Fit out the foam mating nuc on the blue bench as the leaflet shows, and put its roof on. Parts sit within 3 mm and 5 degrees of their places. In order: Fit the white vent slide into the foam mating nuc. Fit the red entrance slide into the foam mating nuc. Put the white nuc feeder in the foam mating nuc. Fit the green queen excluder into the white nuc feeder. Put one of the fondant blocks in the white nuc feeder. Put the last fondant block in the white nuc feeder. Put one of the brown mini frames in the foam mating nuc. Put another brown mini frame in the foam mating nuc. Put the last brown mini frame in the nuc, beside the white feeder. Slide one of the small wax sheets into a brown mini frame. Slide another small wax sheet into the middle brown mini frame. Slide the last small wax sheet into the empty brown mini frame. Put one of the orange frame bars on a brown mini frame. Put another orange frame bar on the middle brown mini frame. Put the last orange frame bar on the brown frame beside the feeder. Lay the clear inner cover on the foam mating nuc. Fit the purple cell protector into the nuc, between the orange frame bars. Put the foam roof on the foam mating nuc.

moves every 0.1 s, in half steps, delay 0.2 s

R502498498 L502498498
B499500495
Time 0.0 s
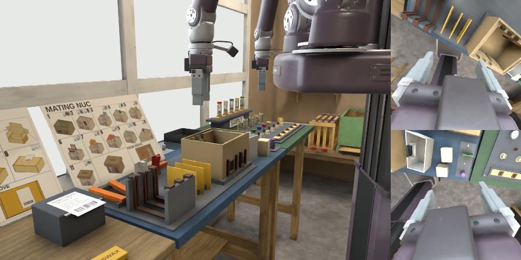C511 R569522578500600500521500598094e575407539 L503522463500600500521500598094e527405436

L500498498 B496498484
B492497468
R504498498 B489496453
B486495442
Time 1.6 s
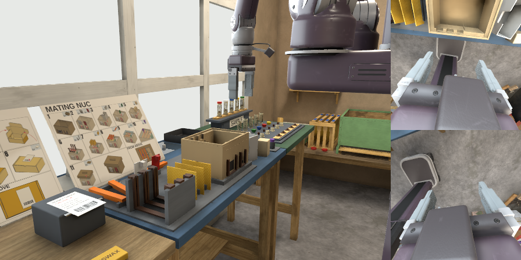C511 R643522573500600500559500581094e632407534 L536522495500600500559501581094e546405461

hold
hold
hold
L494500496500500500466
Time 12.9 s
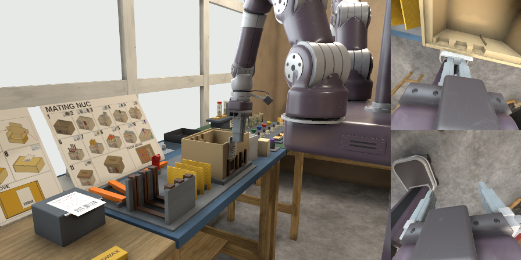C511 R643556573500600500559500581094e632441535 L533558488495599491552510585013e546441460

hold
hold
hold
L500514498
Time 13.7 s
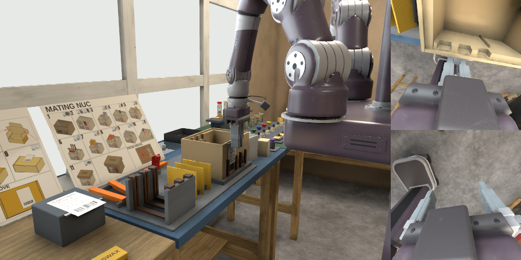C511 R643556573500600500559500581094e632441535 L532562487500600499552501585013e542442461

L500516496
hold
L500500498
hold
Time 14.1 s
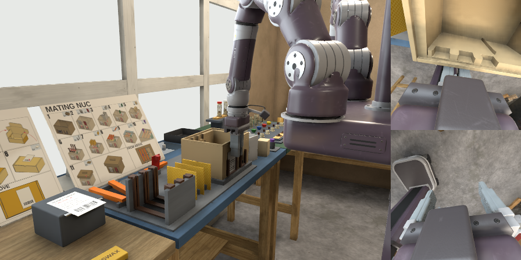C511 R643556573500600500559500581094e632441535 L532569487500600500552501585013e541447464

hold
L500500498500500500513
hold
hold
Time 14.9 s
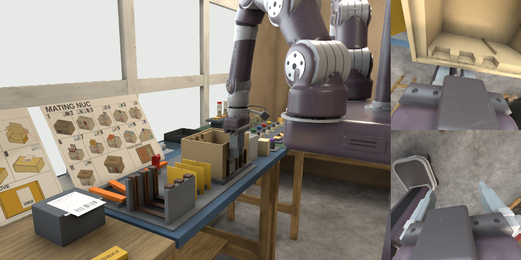C511 R643556573500600500559500581094e632441535 L532568487500600500552500585026e541446464

L498422496
L488412493
L475412488
L453432483
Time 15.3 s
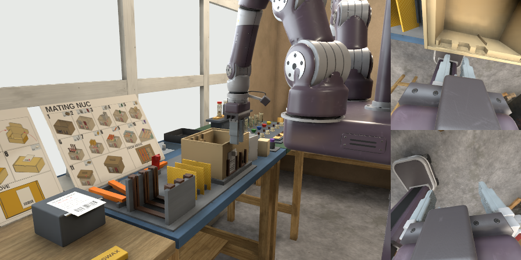C511 R643556573500600500559500581094e632441535 L531553486499600500552500585026e544435454

L429462475500500500500
L427488475500500502534
L441504480
L445514482500500502500
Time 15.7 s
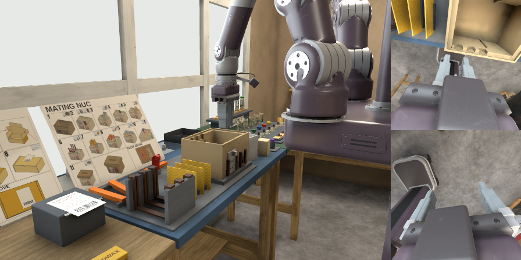C511 R643556573500600500559500581094e632441535 L520544483499600501552500585026e542431447

L433520484502500502500
L417524489502500504500
L404530496502500504500
L399532509502500504500
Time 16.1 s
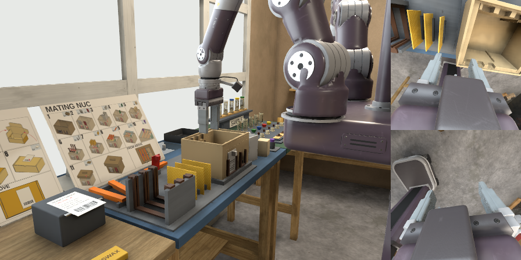C511 R643556573500600500559500581094e632441535 L505548479498600501552500585060e531435447

L400530524502500504500
L405530536502500504500
L409530542
L417528541504500504500
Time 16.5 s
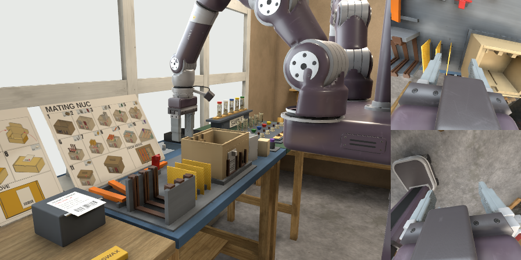C511 R643556573500600500559500581094e632441535 L486553483497600502553500585060e521443450

L432522536
L454514523
L479506509
hold
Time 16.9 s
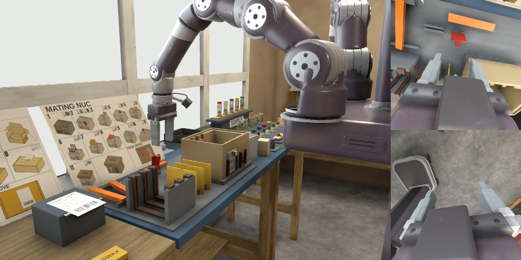C511 R643556573500600500559500581094e632441535 L469559492496600503552500585060e512455455

hold
hold
L500522502500500502474
L500546504500498504500
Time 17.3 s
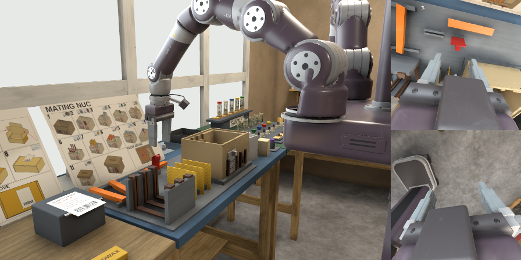C511 R643556573500600500559500581094e632441535 L468559492495600503552500585060e510458455

L498552502
L498548500
L498542498
L498532498
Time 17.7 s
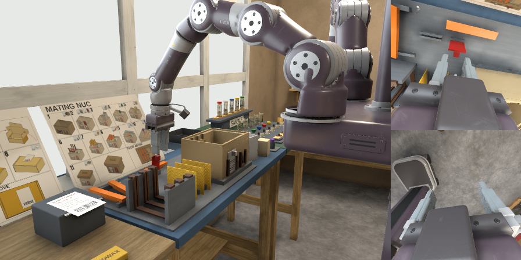C511 R643556573500600500559500581094e632441535 L468568493494600503552501586034e509463458

L500518498
hold
hold
L500496498500500500466
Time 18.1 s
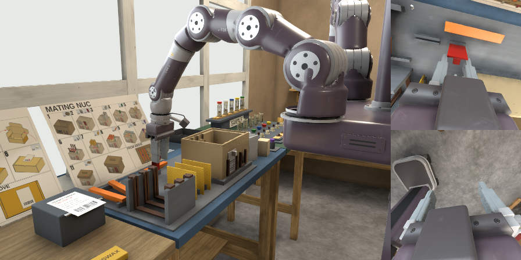C511 R643556573500600500559500581094e632441535 L467575494494600503552501586034e507468459

hold
hold
hold
hold
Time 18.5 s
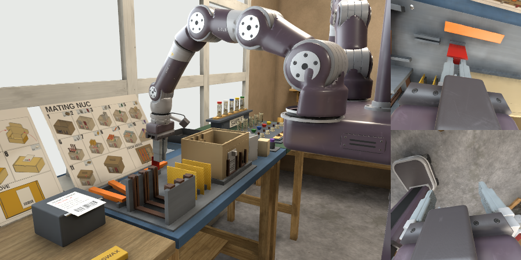C511 R643556573500600500559500581094e632441535 L467574494494600503552501586013e507468459

hold
L500478496
L500452496
L500428498
L502414498
L504402498
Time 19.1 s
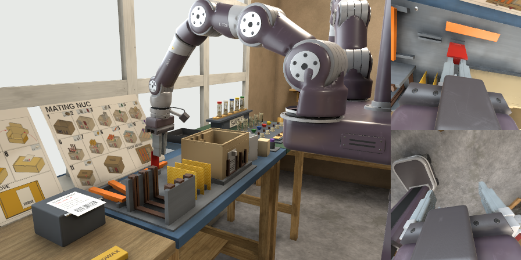C511 R643556573500600500559500581094e632441535 L467566493493600503552501586013e509462457

L508396495
L521396491
L539406489
L563426482496500500500
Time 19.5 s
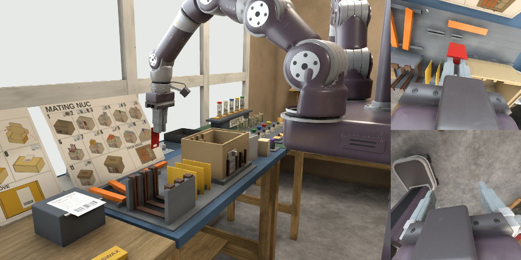C511 R643556573500600500559500581094e632441535 L469547493493600503552501586013e513452454

L582448477492500499500
L580472477492500499500
L567490480494500498500
L559500484494500498500
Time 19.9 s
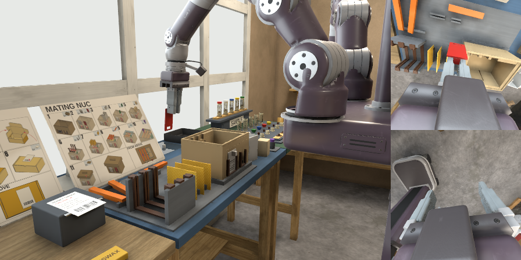C511 R643556573500600500559500581094e632441535 L485532489492600500552504586013e527436448

L561504486494500500500
L579506489494500500500
L597506494494500500500
L604506505494500502500
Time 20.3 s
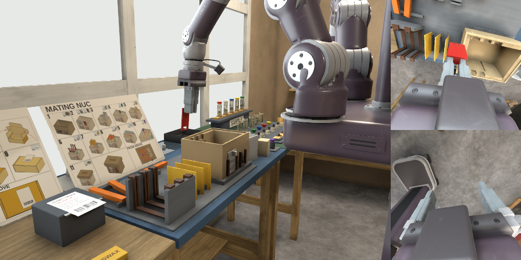C511 R643556573500600500559500581094e632441535 L496533487492600496551507585013e533433447

L605508517492500499500
L600508531492500499500
L596508540492500499500
L591508548494500500500
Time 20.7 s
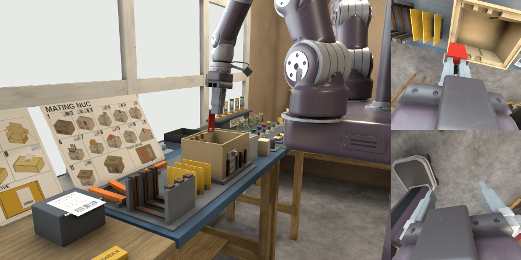C511 R643556573500600500559500581094e632441535 L521535491490599490551514585013e546431450

L589508554494500500500
L583508552
L573514545496500498500
L550532529
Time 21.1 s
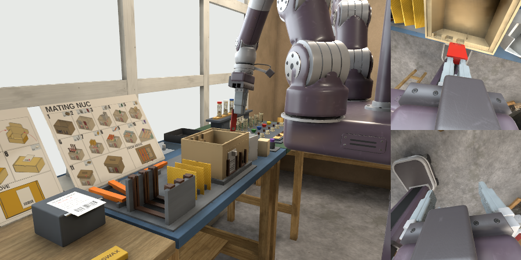C511 R643556573500600500559500581094e632441535 L539537503489598485551518584013e554436459

L525554516
L508564507500500500500
L502560500
L500536498
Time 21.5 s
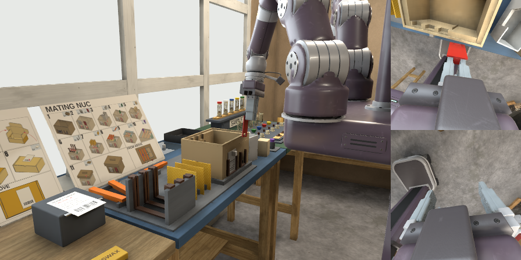C511 R643556573500600500559500581094e632441535 L546545507490598484551519584013e557441465

L500512498
hold
hold
L496508498
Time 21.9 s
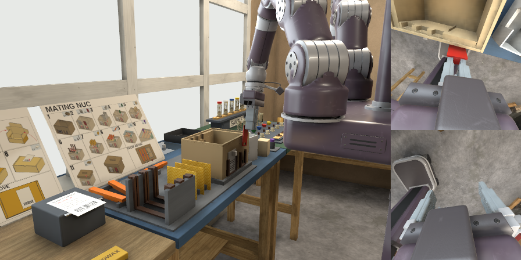C511 R643556573500600500559500581094e632441535 L546551508489598484551520584013e557446469

L490518501
L492516501
L498508498
L500506498
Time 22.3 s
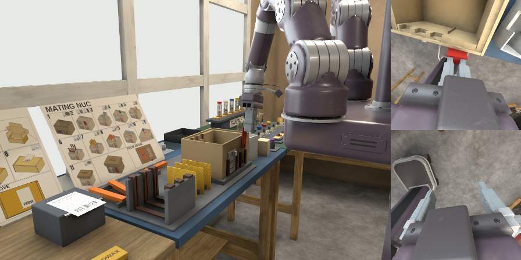C511 R643556573500600500559500581094e632441535 L545554508490598483551520584013e556448471

L500508498
L500508498
L502506500502500500500
L500506498508500497500
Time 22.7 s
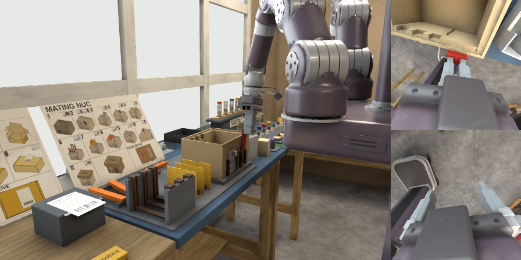C511 R643556573500600500559500581094e632441535 L545556508489598483551520584013e556449471

L497506492514500493500
L493508486521500487500
L491508485523502485500
L493504489515500491500
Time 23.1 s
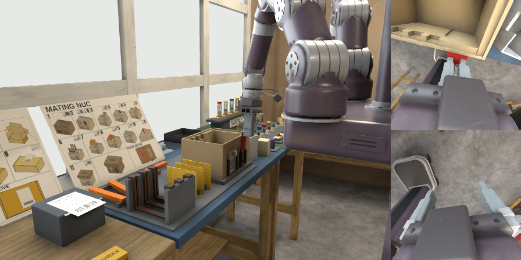C511 R643556573500600500559500581094e632441535 L545558508493599491552511585013e555448470

L496500494506500496500
hold
L500498498
L500500498
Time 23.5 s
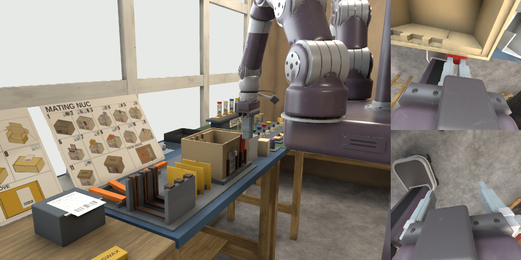C511 R643556573500600500559500581094e632441535 L544559506499600501553500585013e551445466

L500514498
L500530498
L500538498
L500538498
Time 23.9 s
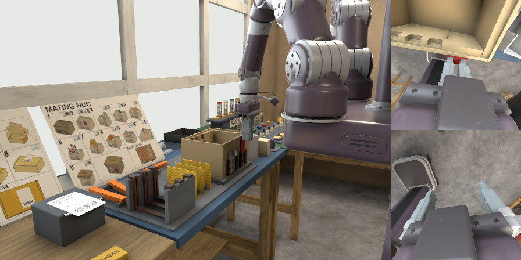C511 R643556573500600500559500581094e632441535 L544561506499600500553500585013e551446467

L500528498
L500516496
L500506498
L500502498500498500500
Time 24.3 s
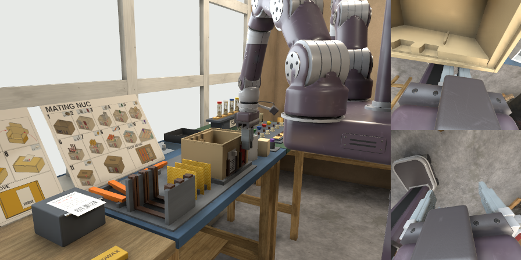C511 R643556573500600500559500581094e632441535 L544569506499600500553500585013e551452471

hold
hold
L500500498500500500513
hold
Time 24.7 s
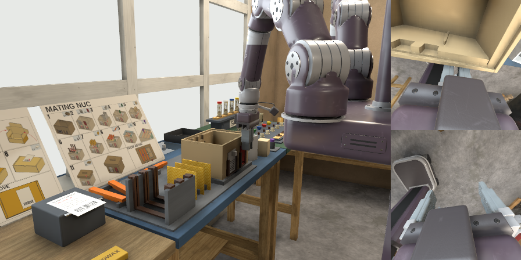C511 R643556573500600500559500581094e632441535 L544569506499600500552500585013e551452471

hold
hold
R496498496500500500460 L500494496
R479498489500500500460 L500476496
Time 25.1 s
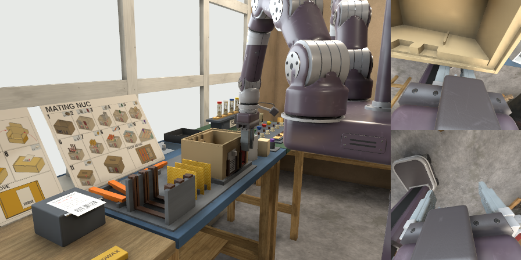C511 R643556573500600500559500581094e632441535 L544569506499600500552500585026e551452471

R455496481500502500473 L498456496500502500500
R430494473 L497442490500514498500
R412494466500502500500 L493440480500526498500
R404494462 L483452457500532500500
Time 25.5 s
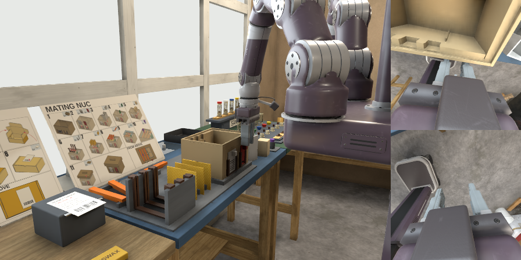C511 R634556570500600500560500580050e627439533 L544561505499600500556500583026e551446467

R404496462500502502500 L474468434500534500530
R404496464500502502500 L469480420498534500500
R402496464500502502500 L466484412498534502500
R402496464500502502500 L464486409500536502500
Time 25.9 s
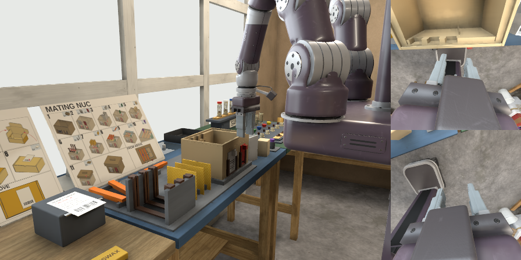C511 R613555562501600500561499579050e615436529 L539553493500600501574500567056e549437457

R402494462500504502500 L462488411500536500500
R402494464 L457486415498536500500
R402496464 L453486419498536502500
R402496464500502504500 L447486426498536502500
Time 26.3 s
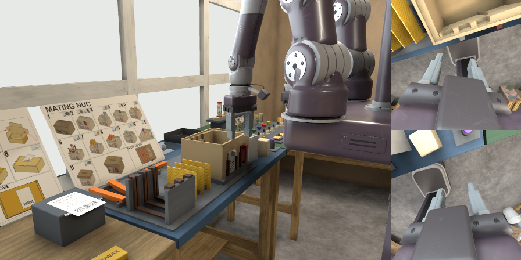C511 R595555555501600501563499578050e606435525 L532551477500600502588499548056e546433448

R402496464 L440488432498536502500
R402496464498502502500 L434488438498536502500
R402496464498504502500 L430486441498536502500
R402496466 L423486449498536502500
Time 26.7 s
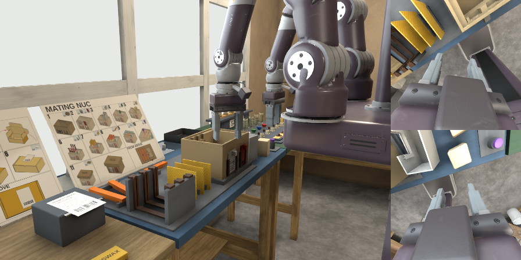C511 R573554547501600501564499577050e594435520 L520548461500600501598500522056e541429438

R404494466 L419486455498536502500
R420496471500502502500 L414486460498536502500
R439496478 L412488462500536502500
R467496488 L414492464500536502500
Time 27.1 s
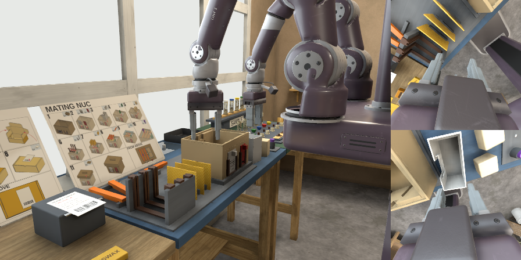C511 R551554539501600501565499576050e581438515 L501545450501600501600499491056e532429430

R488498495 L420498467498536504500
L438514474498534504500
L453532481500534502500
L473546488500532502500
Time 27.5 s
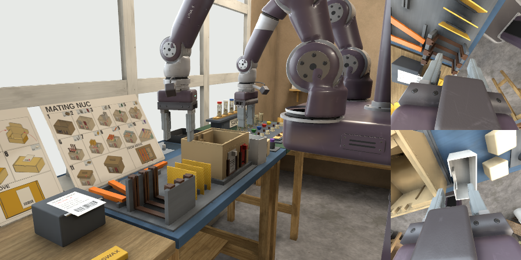C511 R546553537501600500566499575050e579439514 L486545444501600501595500468056e525431427

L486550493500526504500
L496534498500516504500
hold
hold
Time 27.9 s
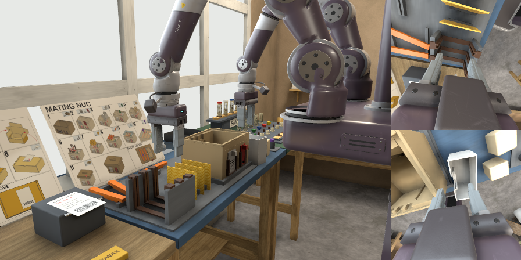C511 R546553537500600500566500576050e579439514 L481554442500600501586500449056e516438428

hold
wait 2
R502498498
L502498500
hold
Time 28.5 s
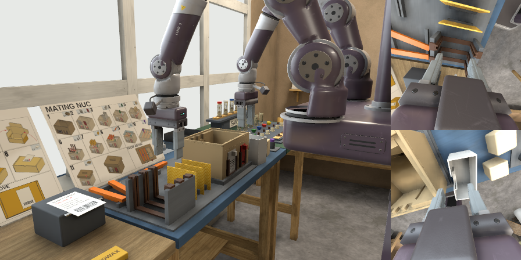C511 R546553537500600500566500576050e579439514 L481555442500600501585501448056e515439428

R502498500 L502498500
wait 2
R515498483500502502500
R526498466
R531498458500502500500
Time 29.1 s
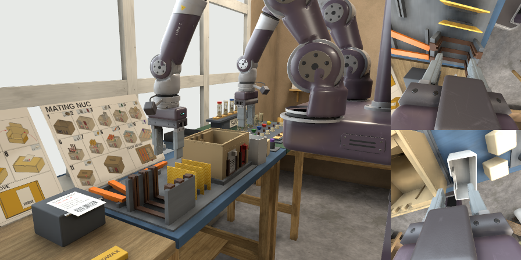C511 R547553537500600500566500575050e579439514 L481555442500600501585501448056e515439428

R529498460
R520498475
hold
R502500498
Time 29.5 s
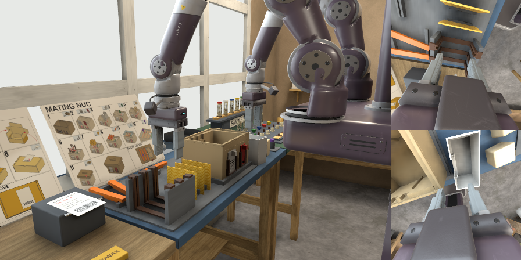C511 R553553528500600501567500575050e582436510 L481555442500600501585501448056e515439428

hold
hold
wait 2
R502498498
hold
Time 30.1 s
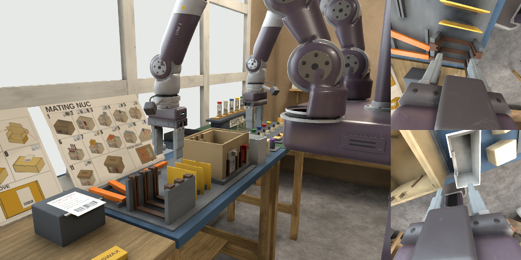C511 R553553528500600500567500575050e583435509 L481555442500600501585501448056e515439428

hold
R502520500500502500474
R502540500
R502546500500500502500
R502544500
R502536498
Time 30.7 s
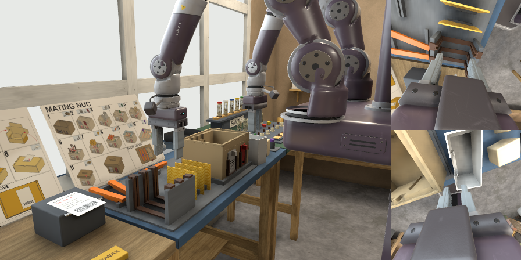C511 R553558528500600500567500574024e580438511 L481555442500600501585501448056e515439428

R502528498
R502516500
hold
hold
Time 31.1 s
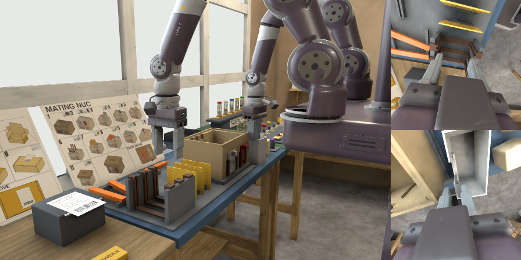C511 R553567528500600500567500574024e575445514 L481555442500600501585501448056e515439428

R502498498500500500476
hold
hold
hold
